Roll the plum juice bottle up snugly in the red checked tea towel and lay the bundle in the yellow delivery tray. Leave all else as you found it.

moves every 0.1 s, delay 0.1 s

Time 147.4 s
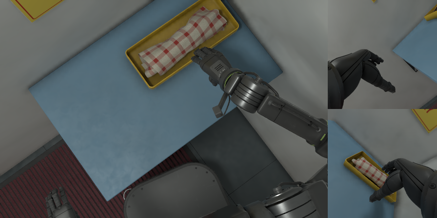C582 R529784317489599513438483576076t512495605i517584605m503584605r490584602l477583588e614755256 L436800227474589538543546422074t513505605i517420607m503417605r489417602l477418589e412738143

hold
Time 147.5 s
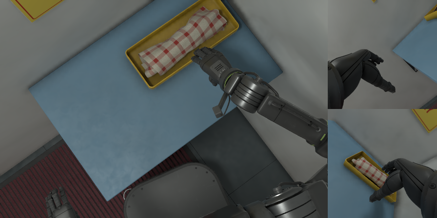C582 R529784317489599513438483576076t512495605i517584605m503584605r490584602l477583588e614755256 L436800227474589538543546422074t513505605i517420607m503417605r489417602l477418589e412738143

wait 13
Li500498499
Li500498499
done
